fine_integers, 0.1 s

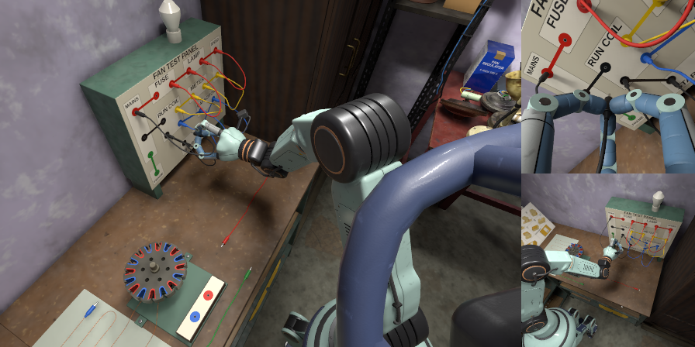R 555 -231 280, 99 2 -11, -11 -13 -99, 6, tips 0 -11 131, 10 5 132, -10 5 132. Base. Camera 140 236 852, 26 -58 -77, -88 -46 5
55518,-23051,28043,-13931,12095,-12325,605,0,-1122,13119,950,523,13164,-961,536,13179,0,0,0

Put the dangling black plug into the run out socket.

60761,-22977,27872,-13933,11165,-12459,0,0,-547,12791,31,55,12450,-126,-50,12613,19,-1,3
